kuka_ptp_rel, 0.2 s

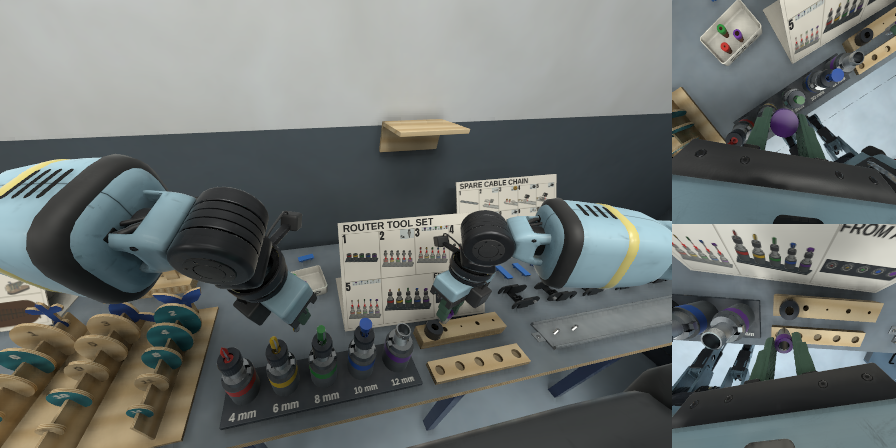R joints 112 68 -113 127 88 -79 -139, 345 -308 164, 0 0 -100, 29 -96 0, 23. L joints 115 25 -92 126 89 -76 57, 332 14 275, 23 -21 -95, -72 -70 -2, 33. Torso joints 513. Base. Head -10 36. Camera 104 -16 605, 80 -15 -58, -18 -98 0

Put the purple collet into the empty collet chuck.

R: PTP_REL {A1 0.49, A2 -5.92, A3 2.91, A4 1.94, A5 2.46, A6 -1.22, A7 7.52}
R: GRIP(0.0)
L: PTP_REL {A1 0.04, A2 0.01, A3 0.01, A4 -0.09, A5 0.04, A6 -0.01, A7 -0.11}
L: GRIP(0.4)
